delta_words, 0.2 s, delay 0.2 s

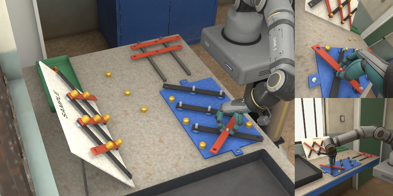R 235 797 776, -3 100 -6, -86 0 52, 14, tips 14 25 105, 20 51 106, 6 51 105. Base. Camera 830, 1 66 75, 100 -2 0

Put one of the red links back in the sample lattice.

R down 1 tipaway 0 open 4t500498500i500503500m500502500 B500500500
